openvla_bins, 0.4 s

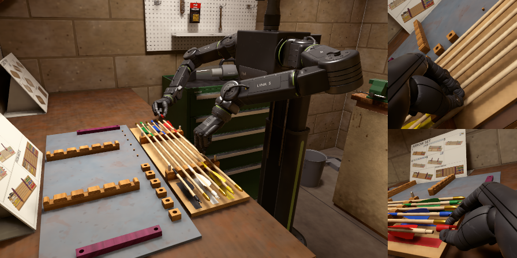R -144 -63 1248, 23 76 -61, -88 -10 -46, 0, tips 13 31 104, 13 49 105, 6 37 58, -9 34 52, -18 34 46. L 31 67 892, -1 93 37, 90 -15 40, 0, tips 14 -37 104, 20 -45 105, 5 -42 105, -8 -34 51, -18 -34 46. Base. Camera 445, 1 -93 -36

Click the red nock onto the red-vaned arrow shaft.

128 128 128 128 128 128 0 128 128 128 128 128 128 128 128 128 128 128 128 128 128 128 128 137 132 128 128 128 2 128 128 128 128 128 128 128 128 128 128 128 128 128 128 128 128 128 128
